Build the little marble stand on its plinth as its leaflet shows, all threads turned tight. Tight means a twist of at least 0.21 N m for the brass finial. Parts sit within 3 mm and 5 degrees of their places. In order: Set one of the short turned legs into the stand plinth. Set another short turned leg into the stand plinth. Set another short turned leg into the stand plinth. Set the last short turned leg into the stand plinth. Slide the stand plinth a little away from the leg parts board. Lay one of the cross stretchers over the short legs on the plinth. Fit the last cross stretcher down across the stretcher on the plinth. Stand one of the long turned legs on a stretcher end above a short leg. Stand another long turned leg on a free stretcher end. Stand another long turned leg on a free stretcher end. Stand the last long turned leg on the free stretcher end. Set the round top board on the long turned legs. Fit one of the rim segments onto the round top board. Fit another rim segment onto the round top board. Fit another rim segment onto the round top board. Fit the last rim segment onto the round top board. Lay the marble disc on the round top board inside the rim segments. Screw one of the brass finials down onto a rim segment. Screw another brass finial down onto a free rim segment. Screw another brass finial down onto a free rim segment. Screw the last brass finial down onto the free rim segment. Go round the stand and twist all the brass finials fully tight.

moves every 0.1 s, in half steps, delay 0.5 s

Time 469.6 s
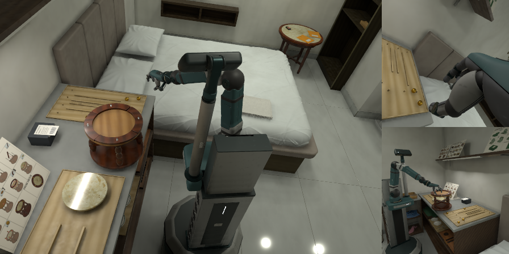C545 R472738567472592528435461565033t515514624i515580625m506543574e563660480

hold
hold
Ri501501500 B500500500
Rt500495501i502507501m499501509
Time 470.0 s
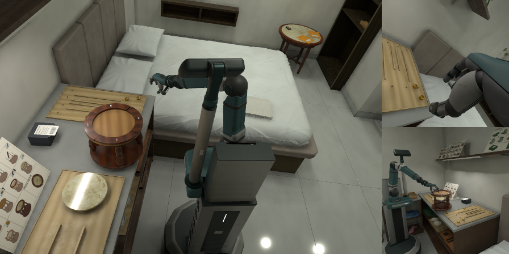C545 R474738562473592528436461566033t515514624i515580625m506543574e564660475

Rt500486501i504515501m498512532
Rt501481501i507522500m499541548
Rt501480498i506516499m501554540
Rt500486497i505510498m502550520
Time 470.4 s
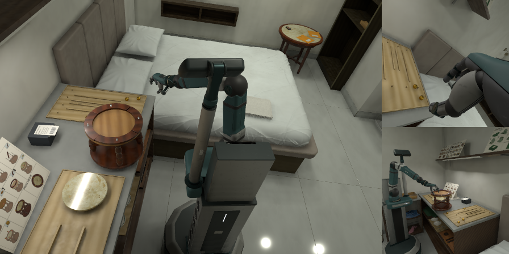C545 R474738563473592528436461567033t515514624i515580625m506543574e564660475

Rt500492498i503504499m502530503
hold
Rm500506500
Rm500502500
